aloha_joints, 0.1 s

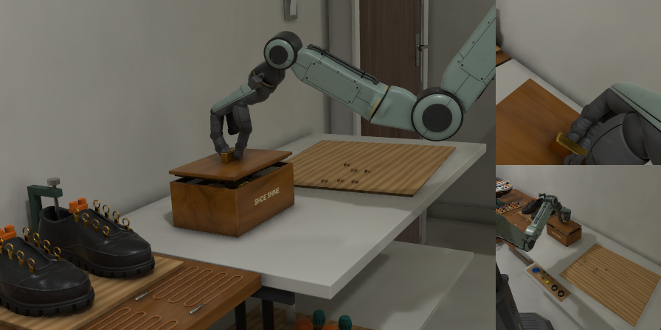R joints 27 29 92 -11 -83 16, 673 -325 157, 4 -2 -100, 70 -71 4, 10, tips 20 41 148, 31 70 150, 8 70 150, -13 51 67. Torso joints 645. Base. Camera 939 1102 481, -20 -95 -24, -97 22 -5
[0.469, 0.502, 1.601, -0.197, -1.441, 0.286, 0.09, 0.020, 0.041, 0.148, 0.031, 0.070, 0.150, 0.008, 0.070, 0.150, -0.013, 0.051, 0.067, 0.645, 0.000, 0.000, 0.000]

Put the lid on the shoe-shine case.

[0.475, 0.504, 1.595, -0.187, -1.448, 0.292, 0.00, 0.023, 0.069, 0.137, 0.028, 0.054, 0.144, 0.007, 0.057, 0.143, -0.013, 0.051, 0.068, 0.645, 0.000, 0.000, 0.000]
